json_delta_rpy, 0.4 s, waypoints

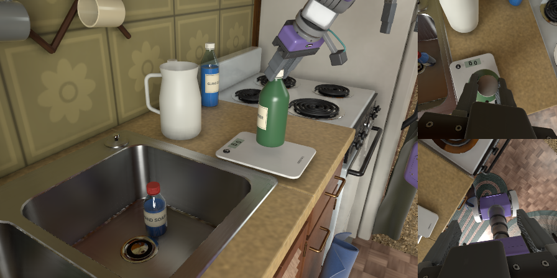R 428 29 1212, 0 0 -100, 0 -100 0, 94. L 347 409 1133, 53 21 -82, 36 -93 0, 31. Camera -368 727 1333, 88 -19 -44, -21 -98 1

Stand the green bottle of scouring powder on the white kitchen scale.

{"right": {"position": {"x": 0.0, "y": 0.0, "z": 0.2}, "rotation": {"roll": 0.0, "pitch": -0.1, "yaw": 0.0}}, "left": {"position": {"x": -7.3, "y": 3.6, "z": -22.3}, "rotation": {"roll": -0.1, "pitch": -0.2, "yaw": 0.3}, "grip": 0.00}}
